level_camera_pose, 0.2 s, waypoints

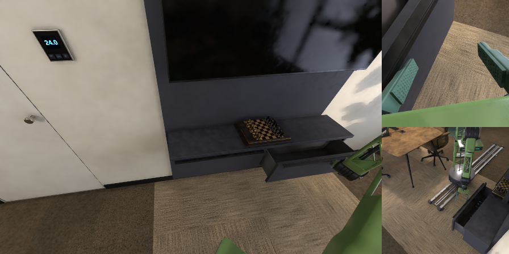R 955 827 511, 65 64 41, 64 -16 -75, 103. Camera 997, 0 68 73, 100 0 0
R739707378565564541564484425103

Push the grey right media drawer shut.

R737707388565564541564484425104
